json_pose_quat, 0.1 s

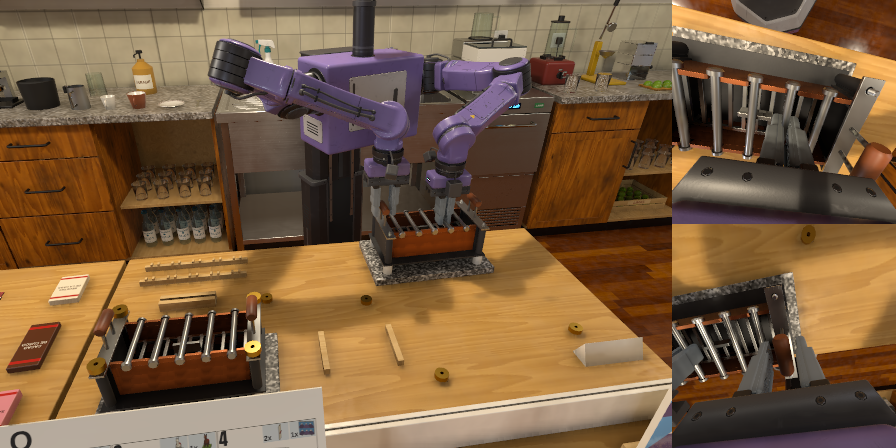R 405 -185 160, -1 -1 -100, -38 -93 1, 31. L 463 -42 119, 0 0 -100, 39 92 0, 9. Base. Camera 1112 -771 636, -73 47 -49, 54 84 0
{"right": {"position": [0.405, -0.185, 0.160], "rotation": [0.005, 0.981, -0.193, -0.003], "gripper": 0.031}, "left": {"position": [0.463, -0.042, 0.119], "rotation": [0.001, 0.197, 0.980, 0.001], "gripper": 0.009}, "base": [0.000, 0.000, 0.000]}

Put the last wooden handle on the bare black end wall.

{"right": {"position": [0.405, -0.185, 0.166]}, "left": {"gripper": 0.019}}
